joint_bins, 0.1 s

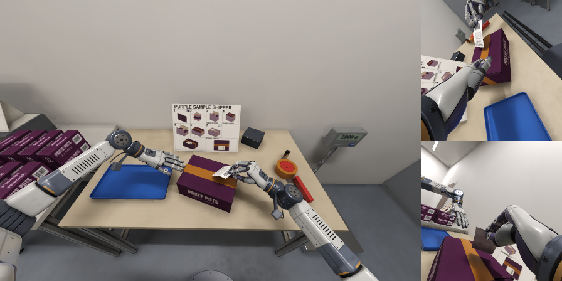R joints -3 34 -18 109 138 -34 -91, 467 -86 201, 37 83 -41, 36 28 89, 0, tips 16 39 124, 21 49 125, 5 50 124, -12 47 121, -27 49 109. L joints 44 54 -49 96 96 -72 -57, 501 228 146, -1 -1 -100, -8 100 -1, 29, tips 56 -104 74, 26 -143 97, 5 -153 102, -18 -145 97, -40 -123 85. Torso joints 751. Base. Head 0 43. Camera 133 0 688, 73 0 -68, 0 -100 0

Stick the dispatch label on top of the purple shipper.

144 123 114 114 130 115 131 0 128 128 128 128 128 128 128 128 128 128 128 128 128 128 128 128 128 128 128 128 128 128 77 128 128 128 128 128 128 128 128 128 128 128 128 128 128 128 128 128 128 128 128 128
